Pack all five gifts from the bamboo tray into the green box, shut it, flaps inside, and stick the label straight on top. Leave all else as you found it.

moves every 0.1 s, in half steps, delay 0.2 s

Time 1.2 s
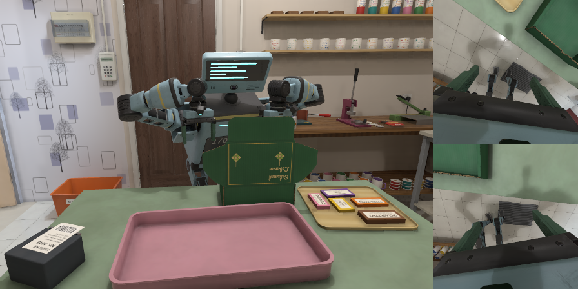C516 R482574519500600500408500461110e409541536 L564578535500600500408500460110e618536589

hold
R500494500e507522485 L500494500e502516492
R500478500498500500500e519548467 L500478500e502534482
R500466500e526548465 L500464500e499536477
R498462500e518512481 L502462500e494524480
R500470500e507484495 L500470500e491516486
R500484498e504484501 L500486500e491522484
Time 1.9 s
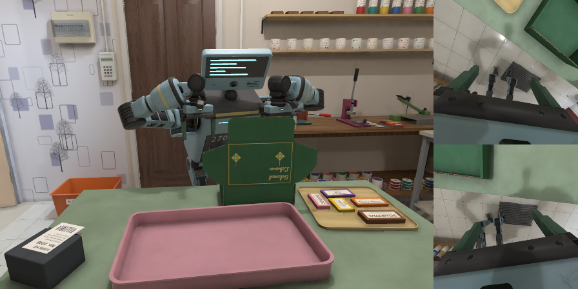C516 R482568519501600500408501461110e413548531 L564572535500600499408500460110e618541586

L500498498e494518491
R500502498502500500500 Le497512495
hold
R500498502
hold
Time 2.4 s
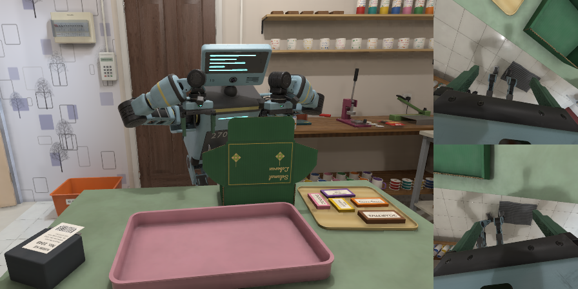C516 R482566519500600500408501461110e413546530 L564570535500600500408500460110e616545583

hold
L498500502500498502500
L491502502501498506500
L487502503502496511500e507500506
L483502504501494513500e510498508
L478502506501492516500e509498506
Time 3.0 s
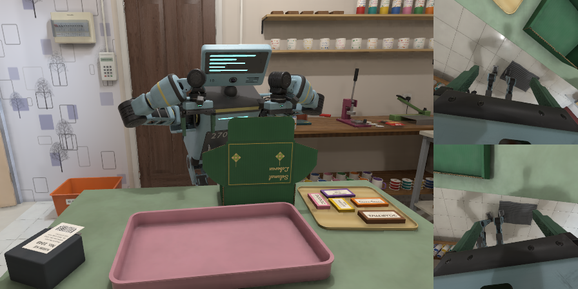C516 R482565519500600500408501461110e414546530 L563570535499600500409499460110e616546583

L472500508504488521500e511506506
L467500511505486524500e512506509
L463498512507486526500e512502509
L460492514510482531500e512504509
L456486515511480535500e516506512
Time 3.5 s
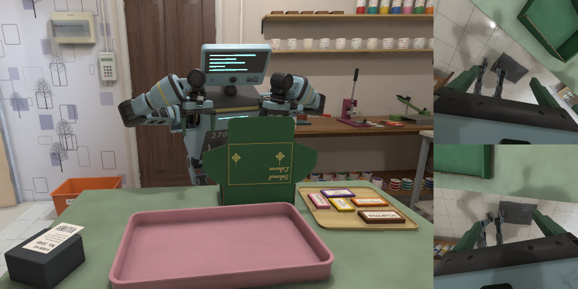C516 R482566519500600500408501461110e413546530 L557570537482598501414485451110e619546585

L454484517514478538500e520510512
L451476518518474539500e520506512
L451468518524472542500e521506515
L451458518527470545500e519508514
L454450517531468547500e524512520
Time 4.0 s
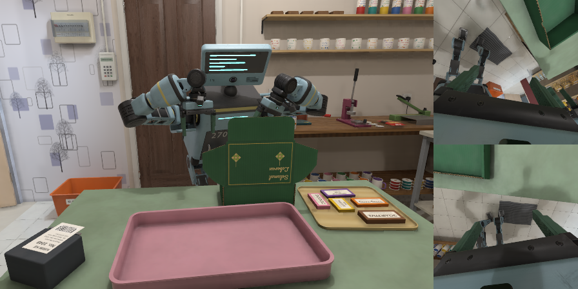C516 R482566519500600500408501461110e413546530 L545567541451587505434466433110e623547588

L456442515537466549500e526510522
L463434511543464550500e524508521
L471426504550464552500e524514521
L480422498554464552500e522512521
L490420490560462554500e525510526
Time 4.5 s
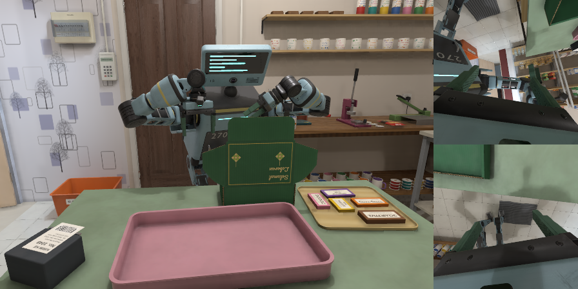C516 R482565519500600500408501461110e414546530 L532553545417556506474471408110e629549593

L502416482566462557500e527514528
L514418470569464558500e523514525
L529422461574466557500e521512525
L541432451576466557500e524512530
L553440444577468559500e522508529
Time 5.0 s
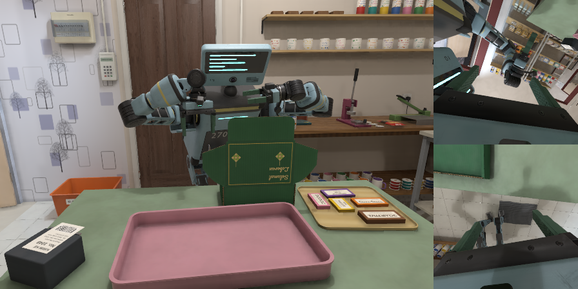C516 R482566519500600500408501461110e413546530 L531531541401507490511524404110e635552600

L564452440579468560500
L573466438581468560500
L579482435581470562500
L585498436581470562500
L588512443579470562500
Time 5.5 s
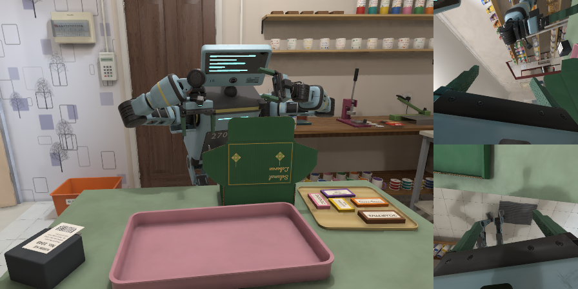C516 R482565519501600500408501461110e414546530 L546516526416475453502586450110e641553608

L588524453577468559500
L586538463574468557500e513492527
L583550475572468556500
L579564486572468554500
L571568501571466550500
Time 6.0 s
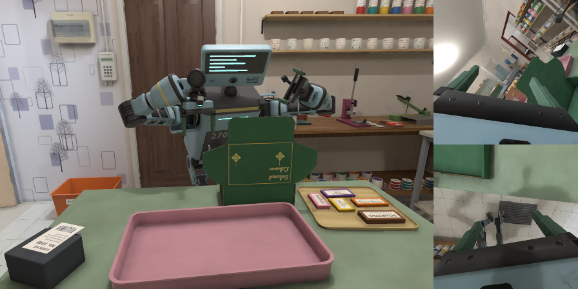C516 R482565519501600500408501461110e414546530 L570520513450483415453588510110e645551616

L562574515568466547500
L555578530565466542500
L550580543565466540500
L543580556564466536500e506480528
L535576565561466531500e505482524
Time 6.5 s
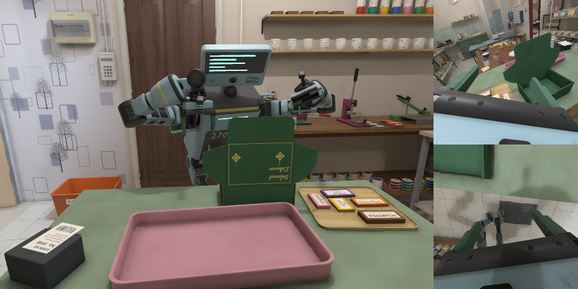C516 R482565519501600500408501461110e414546530 L588539515478524406414540531110e648550623

L531570574560468527500e504486521
L526566581558470525500
L522560587555470520500
L518550588550472515500
L516542589548474512500
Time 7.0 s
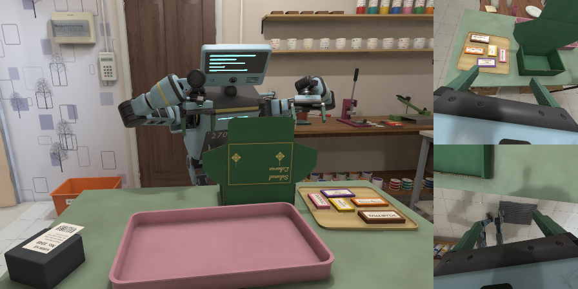C516 R482566519500600500408501461110e413546530 L597559534491567427401498511110e649547630

L514534589547476510500
L512528586544478505500
L512522580540480502500
L510516576536482502500
L509510572533486501500
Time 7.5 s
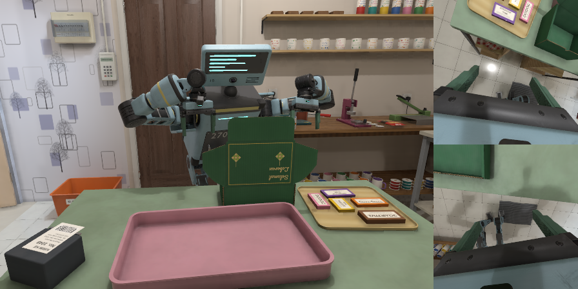C516 R482565519501600500408501461110e414546530 L601570558495591460402487483110e650546635

L509506563529488500500
L507504555525490499500
L506504548523490499500
L506502540519492498500
L505500534515494497500
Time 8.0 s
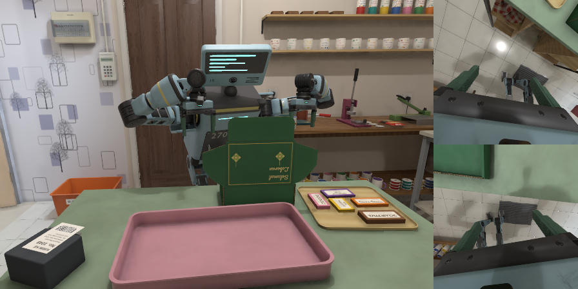C516 R482565519501600500408501461110e414546530 L603572576498599487406494466110e651545639

L505498526511496498500
L503498517508498500500
hold
L500500502
hold
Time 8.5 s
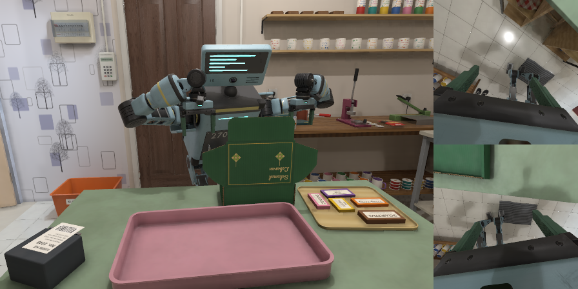C516 R482565519500600500408501461110e414546530 L605572585500600499408500461110e651545640

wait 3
R502502500
R505502503501500496500
R509502506501500494500
R513504507502502490500
R518504510504502489500
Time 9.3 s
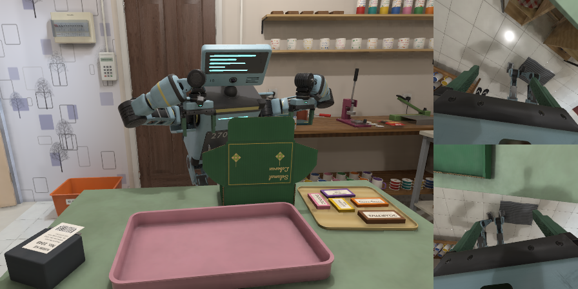C516 R483566519502600501408502461110e413546530 L605572585500600500408500461110e651545640

R520504512505502487500
R523504515505500485500e489502506
R527504518506502481500e486504507
R528502520508502479500e486504507
R532500521511502478500e489506506
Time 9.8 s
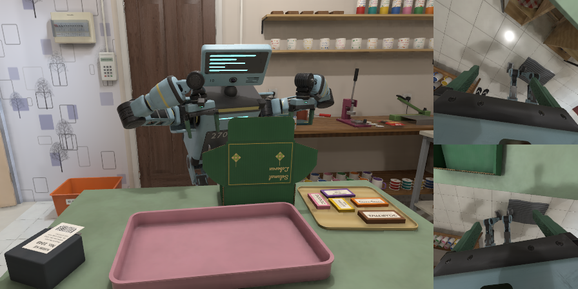C516 R489567523516599505409517463110e411548531 L605572585500600500408500461110e651545640

R536498524512504474500e486510507
R537496526512506474500e486510507
R539490529512506472500e484510509
R540486531515506468500e483508511
R540484533517508467500e483512511
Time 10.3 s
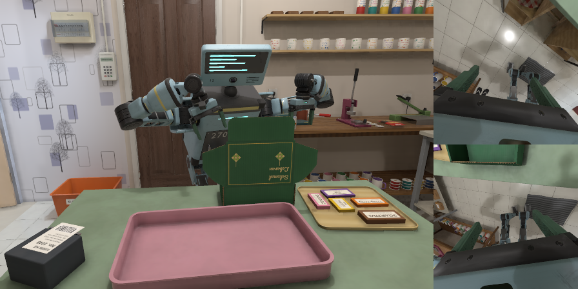C516 R497566529536592513413538469110e409549532 L605572585500600500408500461110e651545640

R542476533519508467500e481512510
R540474533522508466500e481512512
R540468533522510464500e481510514
R538460533524512464500e478508516
R534454532526514463500
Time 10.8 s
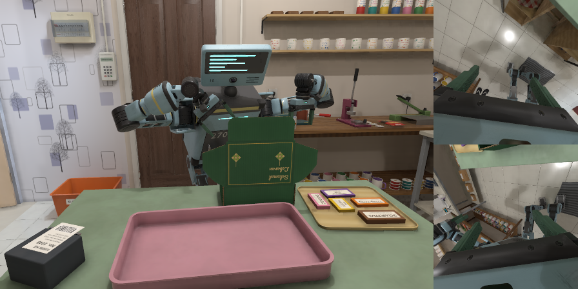C516 R508560538563574524427567484110e404552535 L605572585500600500408500461110e651545640

R531450527529514461500
R528446522531514462500
R524440520533516462500e478508518
R519436514535518462500e475504521
R513434507537518463500e475504521
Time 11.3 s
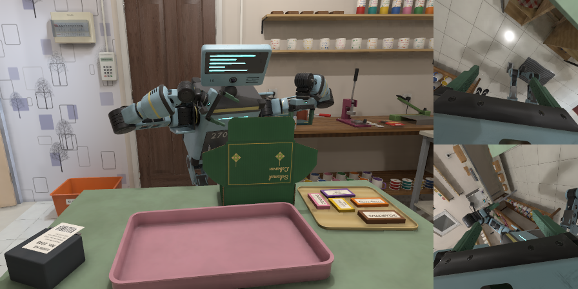C516 R517547545587541529454588513110e399555539 L605572585500600500408500461110e651545640

R506436499537520461500
R500436492539520461500
R493436484543522462500
R489436473549522463500
R486438462561522464500
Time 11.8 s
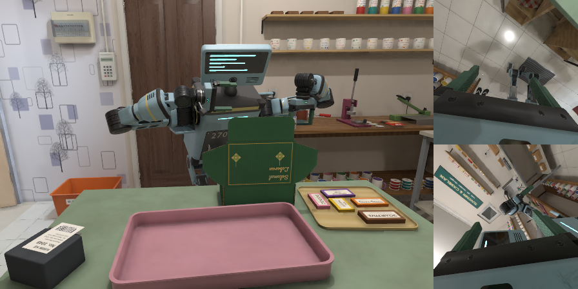C516 R519530545598499519491586550110e393557544 L605572585500600500408500461110e651544640

R483442443579518464500
R482450422600514464500
R486464403616508463500
R489484397622502463500
R492506394622498463500
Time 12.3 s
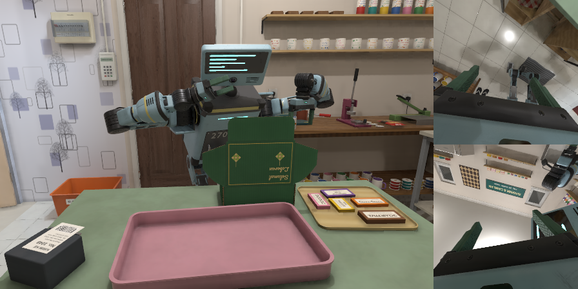C516 R514515530593466487523527593110e390558548 L605572585500600500408500461110e651544640

R493524396621500462500e519500479
R495540401619504462500e516494481
R492552410614506463500e516496483
R491566418614510463500e516498483
R488576430610514464500e515494485
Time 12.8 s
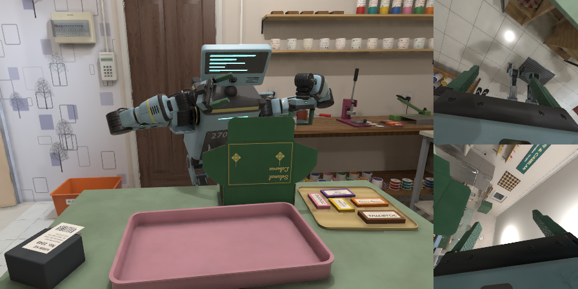C516 R513520503581473448513422561110e394558543 L605572585500600500408500461110e651544640

R487578448606520465500e513488486
R483580466601524468500e513488488
R479578481594526473500e510490490
R475576495587530478500e508490491
R472574508584532481500e508488491
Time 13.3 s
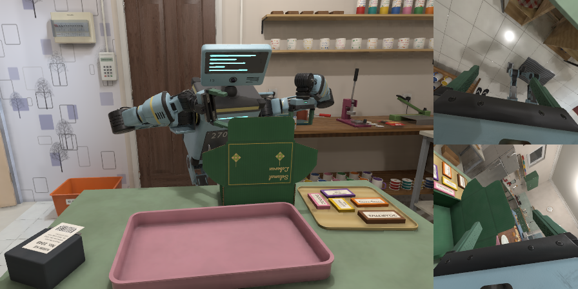C516 R509540488568514428484407468110e398556540 L605572585500600500408500461110e651544640

R473568521577534484500e508486493
R471564531574534487500e507484495 Le500498502
R469558538569534492500e507488495
R468554544564536497500e507486495
R467546548559536500500
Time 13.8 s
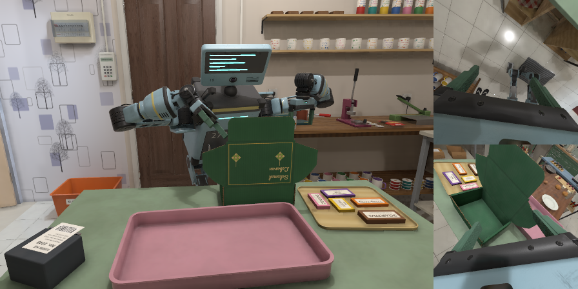C516 R502559493552557436455455423110e400553538 L605573585500600500408500461110e651544641

R466542552554534503500
R466534554550532507500
R466526554545530508500
R466520554541530511500e504484499
R466516552536528512500
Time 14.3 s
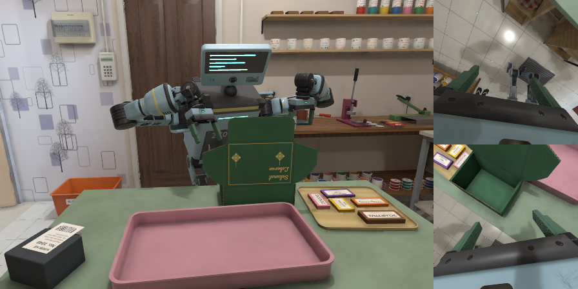C516 R493570507533585459431492428110e402550537 L605572585500600500408500461110e651544641

R469510551534524513500
R470506547530522513500
R471502541526520514500
R472500537522518513500
R474498533520516512500
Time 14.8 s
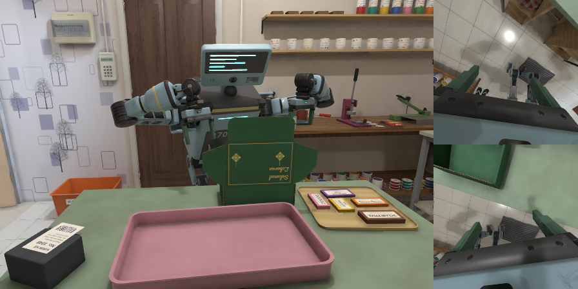C516 R484573520516597482416504446110e403548537 L605572585500600500408500461110e651544641

R479498530516512512500
R482498525514510511500
R484498519510510508500
R486496516509508508500
R489496512505504505500
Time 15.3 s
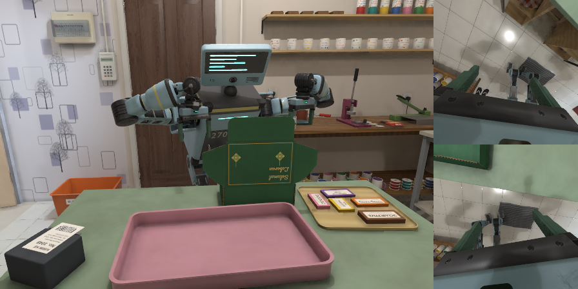C516 R478573528504600496409502458110e403546537 L605572585500600500408500461110e651544641

R494498507503502503500
hold
hold
hold
B504501497
B513505489
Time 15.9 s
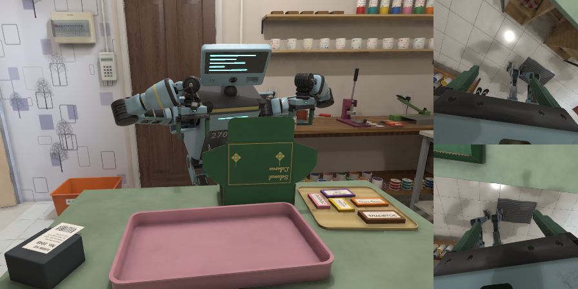C516 R476572530500600500408500461110e403546537 L605572585500600500408500461110e651544641

B526510478
R505502495 B538515467
B548518459
L503502497 B555520453
B558520450
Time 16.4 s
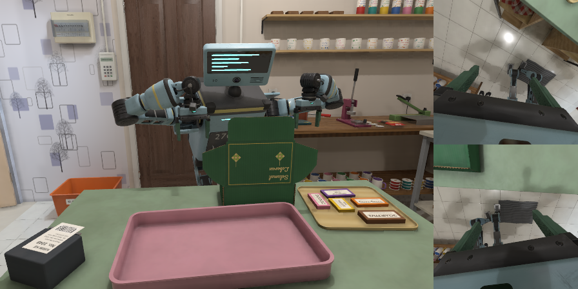C516 R476572523500600500405500468110e404546535 L609572568500600500405500468110e658544625

B558520450
B555520452
B549518458
B541515465
B529511475
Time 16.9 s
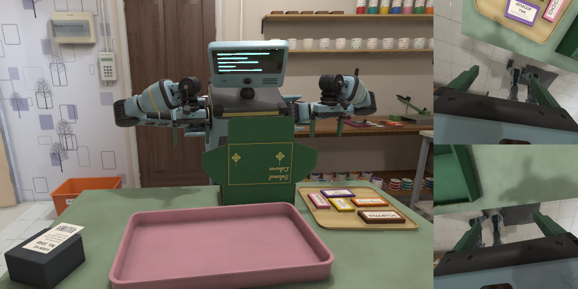C516 R476572505500600500401500485110e407546530 L614572525500600500401500486110e672544573

B516506485
hold
hold
hold
hold
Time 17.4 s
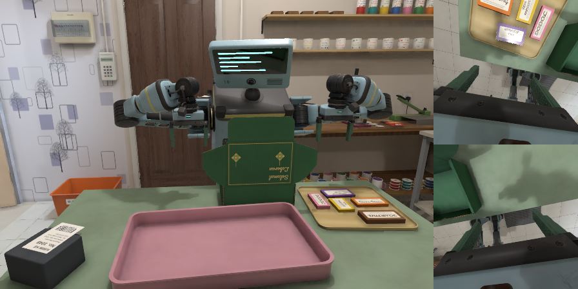C516 R474572499500600500400500492110e408546528 L614572510500600500400500492110e675544548

hold
hold
hold
R499500494498486498460 L507508479500514500462
R501500488497472495460 L513516458500528500500
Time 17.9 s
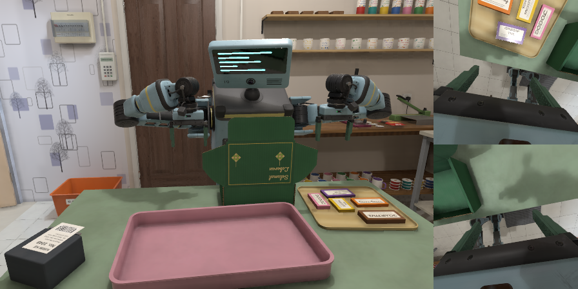C516 R474572499500600500400500492110e408546528 L614572511500600500400500492110e675544549

R501500484495466495460 L517520448500536500500
R501500486495464495460 L517520448498536500500
R501500486495464495460 L518520446498536500500
R501500486495464495467 L516520446500538500500
R501500486495466495500 L516520446500538500500
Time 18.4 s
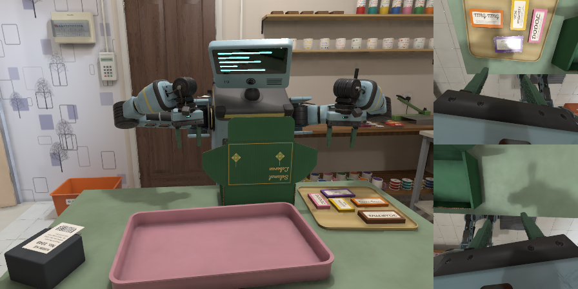C516 R474572496505600497406504466055e407547529 L618577499500600500402500519072e674547546

R501500486495466495500 L518520446498536500500e491506484
R501500486495464495500 L518520446498536500500e491506484
R501500486495464493500 L518520446498536500500e490508481
R501500486495466493500 L516520446498538500500e488510479
R501500486495466495500 L516520446498538500500e486506479
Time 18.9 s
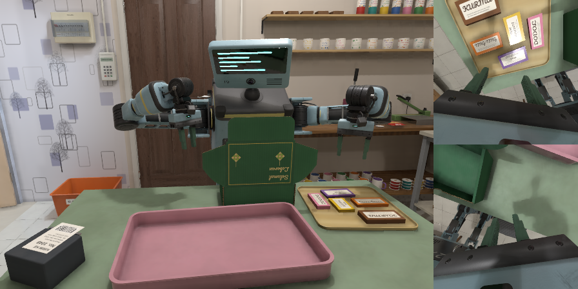C516 R475572492511599495423506437030e406549529 L622582485500600501414499551072e672550540

R503500486495466495500 L518520446498536500500
R503500486495466495500 L518520446498536500500
R501500488495464495500 L518520446498536500500
R501500488495464495500e500500502 L518520446498538500500
R501500488497466495500 L516520446498538500500
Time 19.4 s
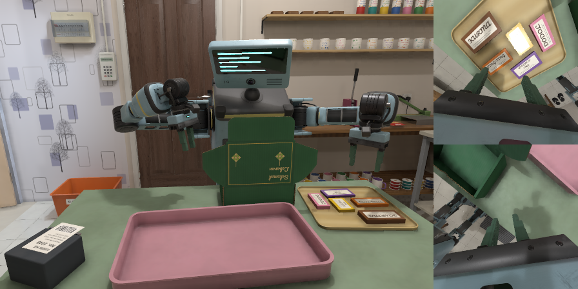C516 R475572489518598495447506415030e406552529 L627588471500600500437499577072e668552534

R501498488495466495500 L518520446498536500500
R501500486495464495500 L518520446498536500500
R501500488495464495500 L515522448498536500500
R501500488495464495500 L515526448498538500500e473500474
R501500488495466495500 L518530446498536498500
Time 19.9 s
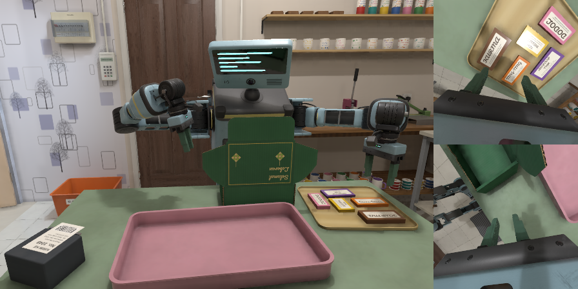C516 R475572485525597498478504402030e406553529 L632593456499600500467500594072e662554527

R501500488497468495500 L517544448498534500500
R500500490497472495500 L514564456498530500500
R501500494497482497500 L508564471498520500500
L503554486
R500500500500500500500 L500530498
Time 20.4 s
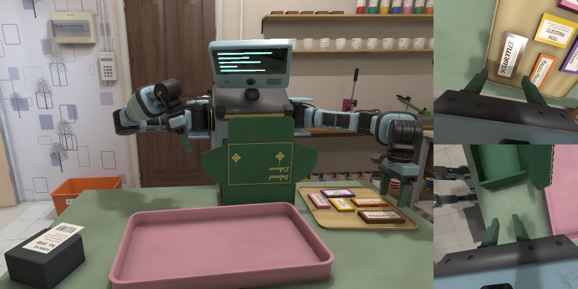C516 R475572482529596502507500400030e407554527 L636605444500600500497500600072e654557519

R500500500 L500510500
hold
L500500500
L498502502
L483516511
L472530517
